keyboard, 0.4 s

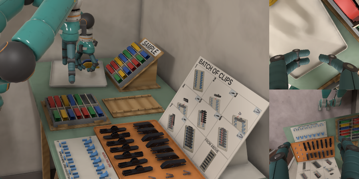R -166 432 1132, 0 100 0, -20 0 98, 126, tips 0 -75 146, 12 74 147, -12 74 147. L -192 688 1785, -1 100 -1, 84 0 -54, 21, tips 0 20 130, 12 -18 131, -12 -18 131. Base. Camera 1545, 2 40 92, 100 -5 0

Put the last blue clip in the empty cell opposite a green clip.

L> d1 w97 e20
